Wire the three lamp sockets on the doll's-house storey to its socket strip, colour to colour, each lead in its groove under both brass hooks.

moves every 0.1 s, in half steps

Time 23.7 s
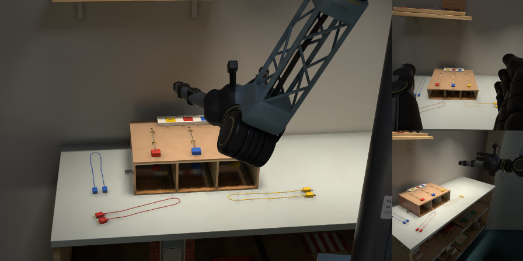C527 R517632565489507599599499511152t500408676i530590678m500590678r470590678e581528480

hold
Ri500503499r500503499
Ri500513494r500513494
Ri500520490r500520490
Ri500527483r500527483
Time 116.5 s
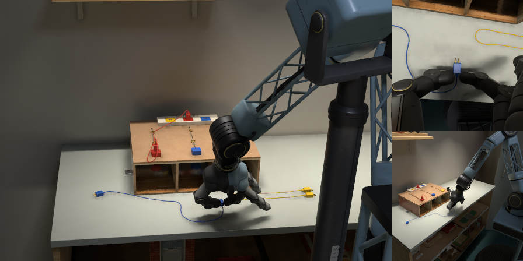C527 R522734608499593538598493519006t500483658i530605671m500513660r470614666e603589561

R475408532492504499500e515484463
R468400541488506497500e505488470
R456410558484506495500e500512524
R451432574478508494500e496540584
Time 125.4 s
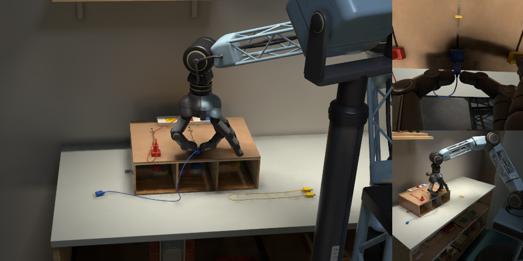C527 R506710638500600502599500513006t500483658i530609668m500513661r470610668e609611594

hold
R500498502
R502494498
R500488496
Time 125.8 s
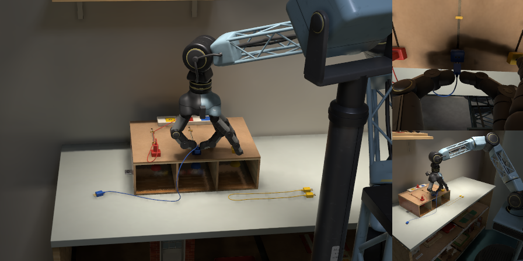C527 R506709638500600500599500513006t500483658i530610668m500513661r470610668e609612594

R500484496
R500484496
R500490498
hold
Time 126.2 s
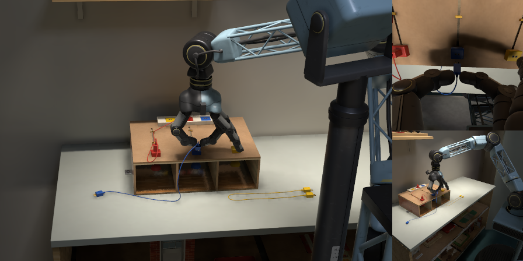C527 R506707638500600500599500513006t500483658i530610668m500513661r470610668e610611593

hold
R499498508
R499498516
R496500520
R496502518
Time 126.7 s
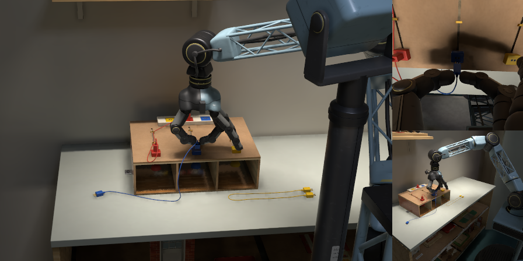C527 R505706640500600500599500513006t500483658i530610668m500513661r470610668e609612595

R499502512
hold
hold
hold
hold
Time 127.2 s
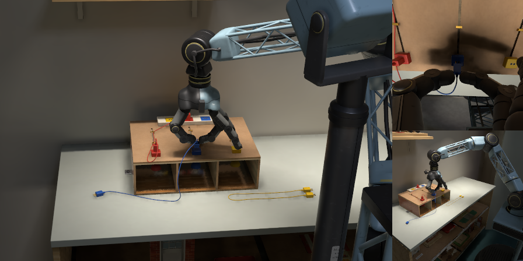C527 R505707642500600500599500513006t500483658i530610668m500513661r470610668e608613595

R502502500
R502502498
R502504498
hold
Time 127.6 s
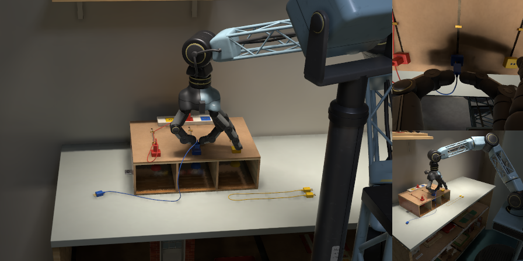C527 R505707642500600500599500513006t500483658i530610668m500513661r470610668e609613595

R500504498
R500502500
R500502502
R500500504
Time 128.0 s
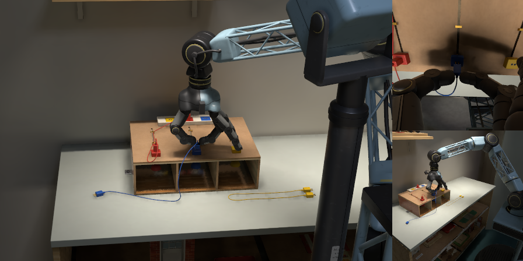C527 R505708642500600500599500513006t500483658i530610668m500513661r470610668e609613595

hold
hold
hold
hold
R500500502502500500500
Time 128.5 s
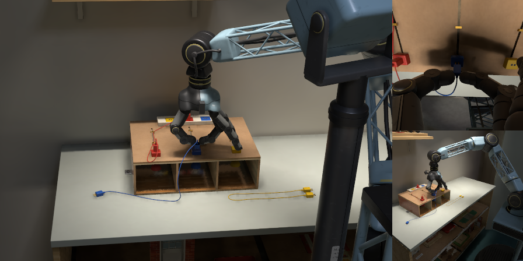C527 R505708642500600500599500513006t500483658i530610668m500513661r470610668e608613596

R498502504504500500500
R497502506506500501500
R499502506508500501500
R500502504508500501500
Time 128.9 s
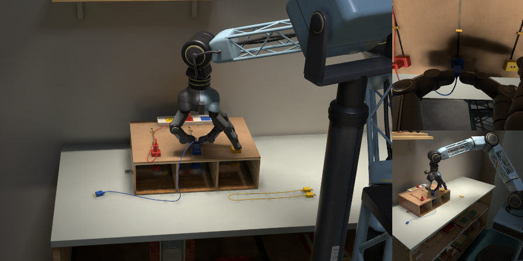C527 R505708643500600504599500513006t500483658i530610668m500513660r470610668e608612594

R500502504508500501500
R499504506506500501500
R499504506506500501500
R499506506506500501500
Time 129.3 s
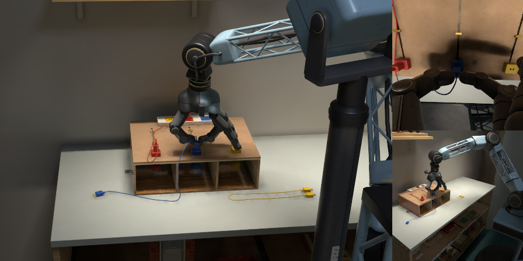C527 R505708644499600509599500513007t500483658i530610668m500513660r470610668e608611593

R497506506508500501500
R500508504t500503499
R500510502i500498501r500498501
Ri500497502r500497502
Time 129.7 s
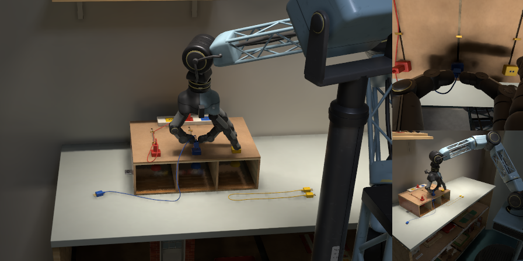C527 R505708645499599512599500513007t500483658i530609668m500513660r470609668e608610592

Ri500497502r500497502
hold
hold
R500510502t500504498i500501499m500495498r500501499
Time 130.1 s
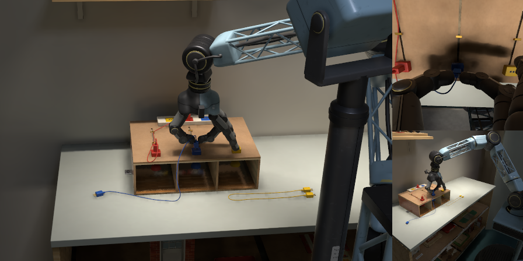C527 R505708645499599512599500513007t500483658i530606670m500513660r470606670e608610592

R500514502i500504498r500504498
R502516500i500505497r500505497
R502516500i500505497r500505497
R502518500m500494499
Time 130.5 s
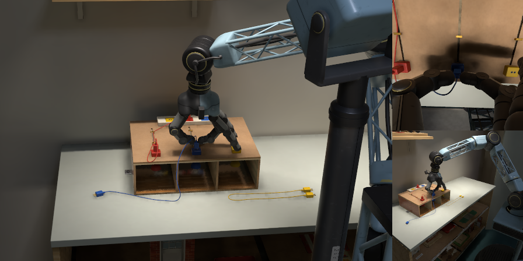C527 R504709645499599512599500513007t500483657i530611667m500514659r470612667e608610592

R500520502
R502520502t500503500i500502499r500501499
R502516500
R500518500
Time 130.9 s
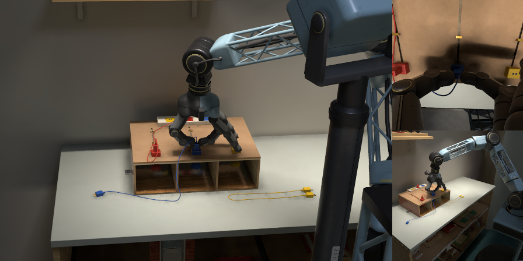C527 R505710645498599512599500513007t500484656i530614666m500514660r470613666e608610593

R500522500
hold
Rt500504500i500499501m500492497
Ri500498501m500491497r500498501
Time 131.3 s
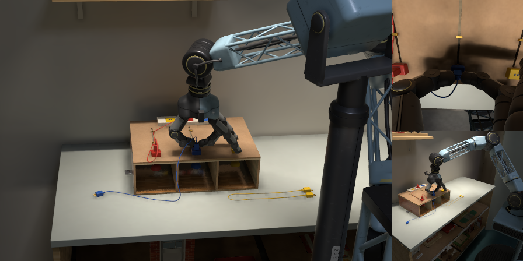C527 R504711645498599512599500513008t500484656i530613666m500515659r470612666e608611593

hold
Rm500492498r500498501
R500504500t500501500i500501499m500497499r500501500
R500496500t500499500i500502499m500500501r500502499
R500492500m500501500
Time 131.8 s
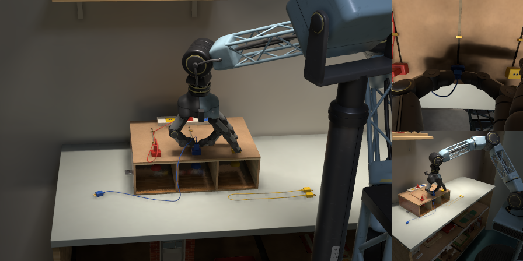C527 R504711645499599512599500513010t500483656i530613666m500516661r470612667e608611593

R500488500m500499500
R500472500m500499499
R500454500m500500499
R500444498t500499501i500504497m500502500r500505497
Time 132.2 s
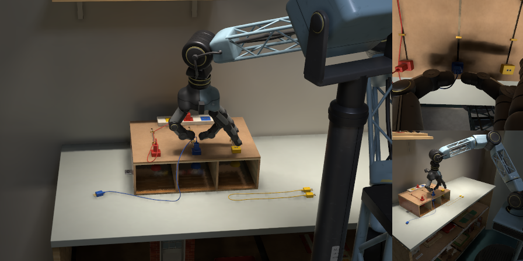C527 R504704645499599512599500513010t500483656i530614666m500516660r470613666e608609591

R494450497500498502500i500507494m500502500r500508494
R471468493508480505500t500498501i500508493r500508493
R439488488515460509500t500498501i500507494r500505496
R411500482523442512500r500506495
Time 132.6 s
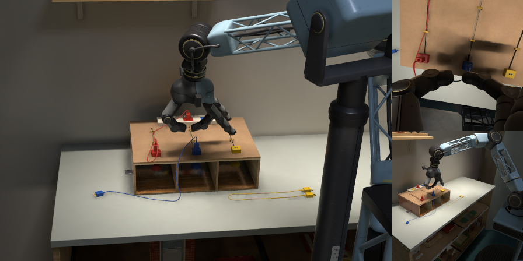C527 R496698643492598518595502531013t500481657i530623658m500517660r470619662e608608590

R395502480529432513500t500499501r500506494
R390502478531428511500i500501499r500505496
R386502475530426505500e464520523
R387506479523428494500e439534534
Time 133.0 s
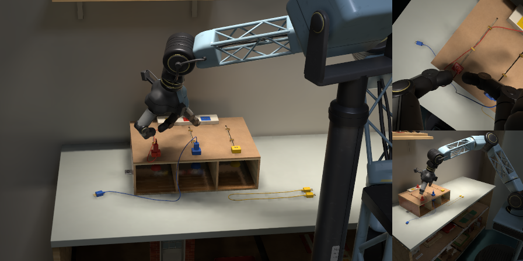C527 R473699639475593528567495574014t500480658i530624657m500517660r470624658e603612594

R389510480516430481500e413552546
R403534487509430473500
R419560488505428470500
R436586492501428470500
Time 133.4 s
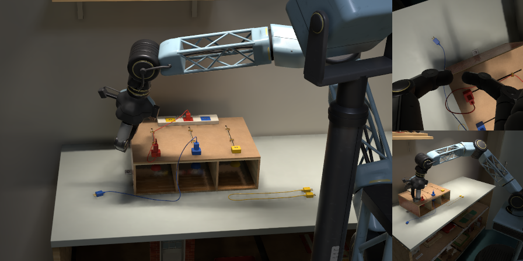C527 R455707636481596521520483596014t500480658i530624657m500517660r470625657e584625605

R444600493499426470500
R448606493499426470500
R452608494499428470500
R460598494500436474500
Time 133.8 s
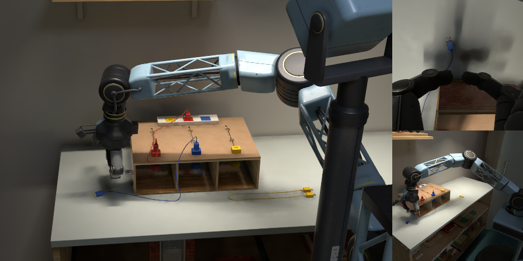C527 R445729634494599513466486593014t500480658i530624657m500517660r470625657e566645613

R467584493500446478500
R480548496499466488500
R492518497500486496500
hold
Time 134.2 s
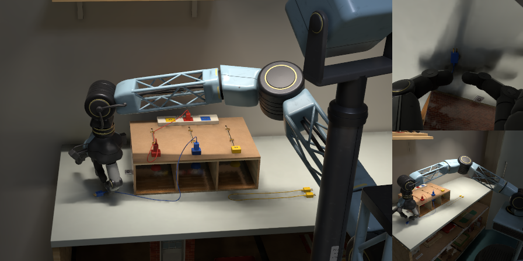C527 R441738634499599511447490584014t500480658i530624657m500517660r470625657e556654613

R502498498
R498502500
R498514496500504500500
R497528490500508500500
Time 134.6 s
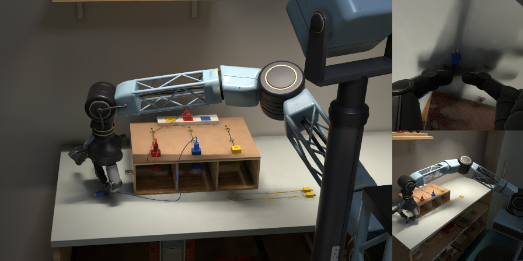C527 R441740633499599512448489585014t500480658i530624657m500517660r470625657e556654613

R491530487500508500500
R487518489500506500500
R491504491
hold
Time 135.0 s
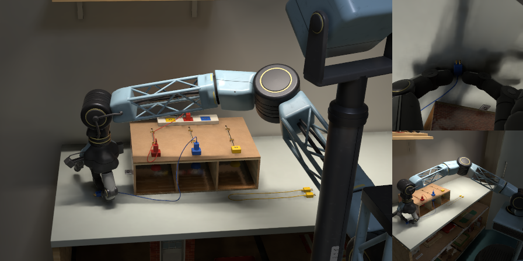C527 R439743631500599512451489587014t500480658i530624657m500517660r470625657e553656613

hold
Rt500502500m500499500
Rt500505500m500495500
Rt500505500
Rt500504500m500495500
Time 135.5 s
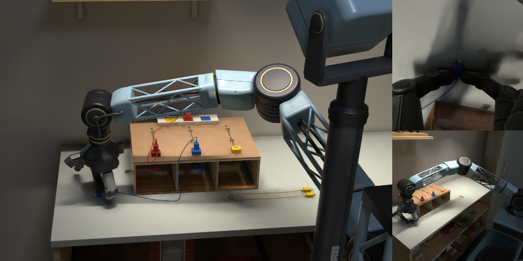C527 R439743631499599512451489587008t500483658i530624657m500515660r470625657e553656613

R500500500t500500499m500498499r500499501
Rt500501498i500496504m500496497r500495504
Ri500493506r500493506
R500496500t500503499i500493506m500496498r500493506
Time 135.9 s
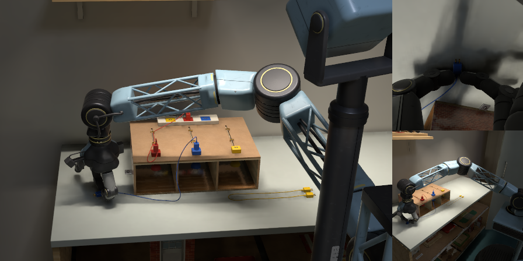C527 R439743631499599512451489587007t500483657i530621660m500514659r470621660e553656613

R500490500i500492506r500492506
R500484500i500492506r500492506
R500480500t500502499i500492505m500497499
R500476500r500496503
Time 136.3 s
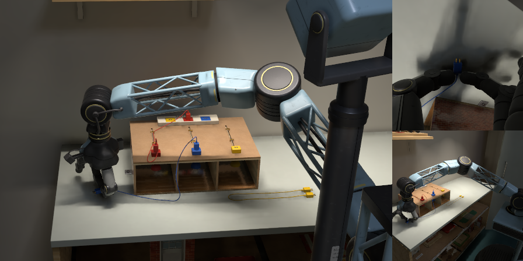C527 R439740631499599512451489587007t500484658i530610668m500514660r470611668e554655613

R500474500r500498501
R502482500
R502492500i500501500
hold
hold
